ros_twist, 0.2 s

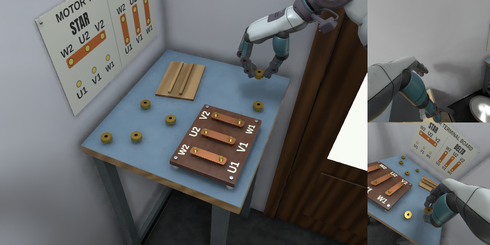R 640 -553 92, 1 -1 -100, 100 7 1, 18, tips 22 39 153, 33 76 154, 9 78 154. L 825 152 330, 0 0 -100, -100 0 0, 119, tips 21 13 152, 30 -130 154, 6 -130 154. Base. Camera 518 105 570, 33 -62 -71, -90 -43 -4

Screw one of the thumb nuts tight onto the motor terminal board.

right_twist: {linear: {x: 0.000, y: 0.157, z: 0.007}, angular: {x: -0.02, y: 0.01, z: 1.22}}
right_gripper: {position: 0.003}
right_thumb: {thumb_x: 0.002, thumb_y: 0.007, thumb_z: 0.000}
right_index: {index_x: 0.000, index_y: -0.006, index_z: -0.002}
right_middle: {middle_x: 0.000, middle_y: 0.000, middle_z: 0.000}
left_twist: {linear: {x: 0.000, y: 0.000, z: 0.000}, angular: {x: 0.00, y: 0.00, z: 0.00}}
left_gripper: {position: 0.119}
left_thumb: {thumb_x: 0.000, thumb_y: 0.000, thumb_z: 0.000}
left_index: {index_x: 0.000, index_y: 0.000, index_z: 0.000}
left_middle: {middle_x: 0.000, middle_y: 0.000, middle_z: 0.000}
cmd_vel: {linear: {x: 0.000, y: 0.000}, angular: {z: 0.00}}
